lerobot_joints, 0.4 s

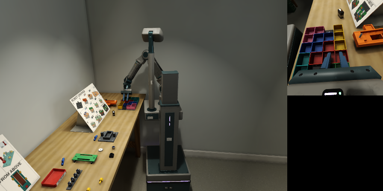R joints -41 35 25 118 -143 -53 -137, 119 410 41, -71 10 -70, 15 99 0, 26. Torso joints 479. Base. Camera -1685 216 771, 93 0 -35, -1 -100 -2
{"j1.pos": -40.7, "j2.pos": 34.6, "j3.pos": 24.7, "j4.pos": 117.6, "j5.pos": -142.8, "j6.pos": -53.1, "j7.pos": -137.1, "grip.pos": 24, "t1.pos": 478.9, "forward.pos": 0.0, "left.pos": 0.0, "turn_left.pos": 0.0}

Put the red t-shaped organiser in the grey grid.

{"j1.pos": -37.4, "j2.pos": 27.1, "j3.pos": 24.1, "j4.pos": 113.7, "j5.pos": -145.1, "j6.pos": -64.5, "j7.pos": -132.7, "grip.pos": 58, "t1.pos": 479.1, "forward.pos": 0.1, "left.pos": 0.0, "turn_left.pos": 0.0}
